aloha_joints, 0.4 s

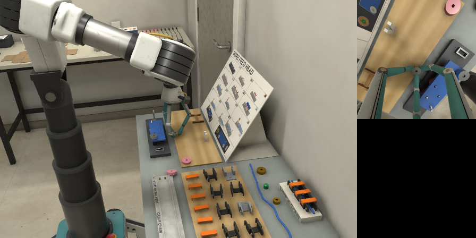R joints 70 20 -112 112 60 -73 -82, 401 36 19, 0 0 -100, -100 -4 0, 18, tips 0 -15 199, 14 9 199, -13 8 199. Torso joints 486. Camera 279 -1098 715, 11 87 -49, 99 -15 -5
[1.214, 0.351, -1.951, 1.952, 1.042, -1.267, -1.428, 0.10, 0.000, -0.015, 0.199, 0.014, 0.009, 0.199, -0.013, 0.008, 0.199, 0.486]

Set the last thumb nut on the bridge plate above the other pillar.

[1.296, 0.340, -1.957, 2.026, 1.109, -1.287, -1.574, 0.02, 0.000, 0.001, 0.193, -0.004, -0.004, 0.192, 0.007, -0.005, 0.191, 0.487]
